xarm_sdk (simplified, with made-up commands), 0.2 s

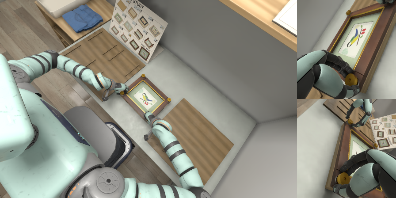R 357 -160 55, 0 -2 -100, 40 92 -2, 27, tips 13 20 105, 20 60 106, 5 59 105. L 368 75 57, -2 -1 -100, -89 45 1, 26, tips 13 -20 104, 20 -59 105, 6 -59 105. Base. Camera 183 -228 871, 31 18 -93, 68 -73 8
right.set_servo_cartesian([356.6, -160.1, 54.6, -179.1, 0.4, 156.4])
right.set_gripper_position(287)
right.move_thumb(13.1, 19.6, 104.7)
right.move_index(20.4, 59.6, 105.5)
right.move_middle(5.1, 59.2, 105.4)
left.set_servo_cartesian([368.2, 75.4, 56.7, 179.2, -0.9, -116.5])
left.set_gripper_position(274)
left.move_thumb(12.5, -20.1, 104.5)
left.move_index(20.0, -58.6, 105.3)
left.move_middle(5.6, -58.8, 105.4)
base.move(0.0, 0.0, 0.0)

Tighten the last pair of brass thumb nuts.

right.set_servo_cartesian([359.4, -161.8, 56.1, -179.6, -0.2, 178.4])
right.set_gripper_position(286)
right.move_thumb(13.0, 19.4, 104.7)
right.move_index(20.4, 59.7, 105.5)
right.move_middle(5.2, 59.1, 105.4)
left.set_servo_cartesian([368.5, 75.5, 56.2, 179.6, 0.1, -94.0])
left.set_gripper_position(277)
left.move_thumb(12.6, -19.8, 104.5)
left.move_index(20.2, -58.4, 105.3)
base.move(-0.1, 0.0, 0.0)
